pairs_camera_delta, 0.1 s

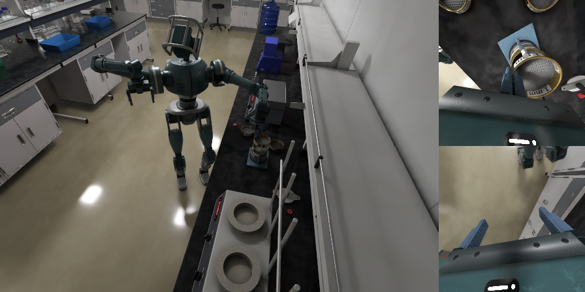R -443 -255 1305, -4 73 69, 95 -18 25, 110. L 229 -61 1393, -3 73 68, 61 56 -56, 2. Base. Camera 1070, 4 -73 -69

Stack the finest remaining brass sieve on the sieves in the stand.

R: position x=+0 y=+0 z=+0 | L: position x=+0 y=+10 z=+11 rotation rx=-0.3 ry=-0.3 rz=+0.3 grip=-2 | base forward=+0 left=+0 turn_left=+0.0
